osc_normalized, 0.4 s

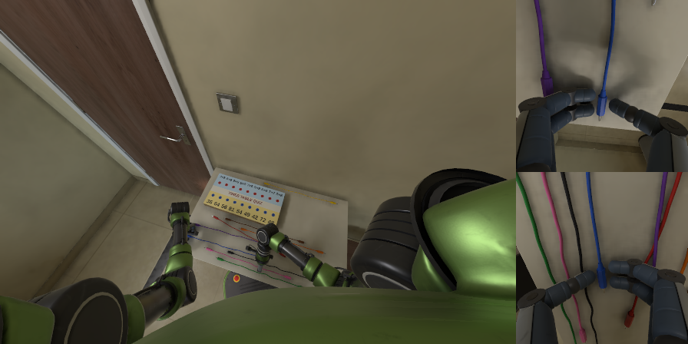R 196 -61 2, 0 -1 -100, 88 -48 0, 16, tips 0 -17 129, 12 17 130, -12 17 130. L 383 305 1, 0 0 -100, -90 44 0, 17, tips 0 17 129, 12 -17 130, -12 -17 130. Base. Camera 101 -14 984, 52 -12 -84, -22 -98 0

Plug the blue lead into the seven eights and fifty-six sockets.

[-0.002, 0.000, -0.020, 0.000, 0.000, 0.000, 0.71, 0.000, 0.000, 0.000, 0.000, 0.000, 0.000, 0.000, 0.000, 0.000, -0.006, -0.001, -0.016, 0.000, 0.000, 0.000, 0.72, 0.000, -0.007, 0.003, 0.000, 0.000, 0.000, 0.000, 0.000, 0.000, 0.000, 0.000, 0.000]
